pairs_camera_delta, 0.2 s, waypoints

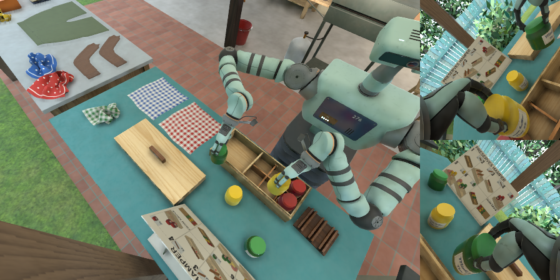R 44 33 797, -10 59 80, -60 61 -52, 48, tips 13 9 105, 17 70 105, 4 71 106. L 270 147 734, -13 59 80, 80 -41 43, 48, tips 12 -5 105, 18 -66 105, 3 -66 105. Base. Camera 1646, 7 -55 -83

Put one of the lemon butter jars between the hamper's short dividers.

R: position x=+1 y=-1 z=-1 rotation rx=+0.0 ry=-0.1 rz=+0.0 grip=-15 thumb thumb_x=+2 thumb_y=+40 thumb_z=-13 index index_x=+0 index_y=-28 index_z=-6 middle middle_x=+1 middle_y=-15 middle_z=-4 | L: position x=-1 y=-6 z=+15 rotation rx=+0.6 ry=+0.2 rz=+0.3 grip=-15 thumb thumb_x=+3 thumb_y=-40 thumb_z=-10 index index_x=-2 index_y=+26 index_z=-7 middle middle_x=+1 middle_y=+16 middle_z=-4
